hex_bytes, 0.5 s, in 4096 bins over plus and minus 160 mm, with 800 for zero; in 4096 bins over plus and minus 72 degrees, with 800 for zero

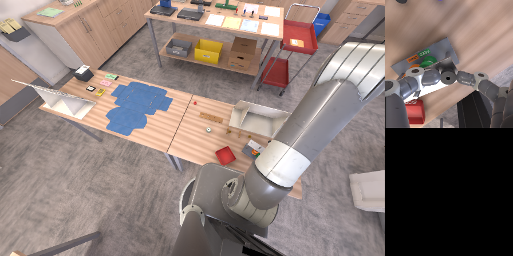R 515 806 230, 0 100 -1, 37 -1 -93, 24, tips 0 -25 158, 30 117 163, 0 22 160, -30 121 159. Base. Camera 1722, 0 88 48, 100 0 0

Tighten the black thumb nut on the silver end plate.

7EE7FC7FE8057FBE39F9E8008777BD80078486A800740792800797858800800800
